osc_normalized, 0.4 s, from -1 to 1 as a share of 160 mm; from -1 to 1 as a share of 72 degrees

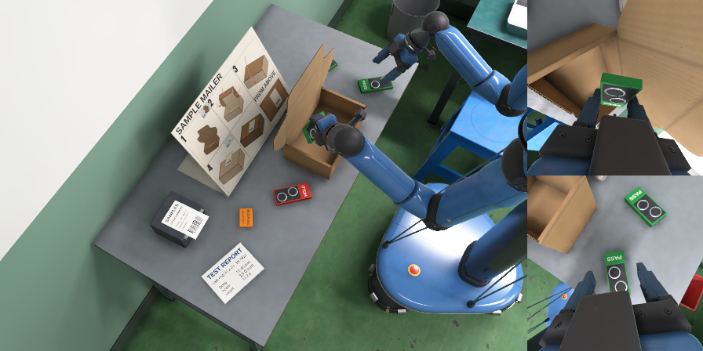R 502 -193 879, 44 37 -82, 65 -76 0, 76. L 561 141 955, 53 -43 -73, 66 -32 68, 49. Base. Camera 284 843 2180, 25 -36 -90, -86 -51 -3

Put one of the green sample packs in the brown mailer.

[0.000, -0.001, -0.002, 0.000, 0.000, 0.000, -0.62, 0.038, -0.511, -0.257, -0.228, 0.338, 0.104, 0.13, 0.000, 0.000, 0.000]
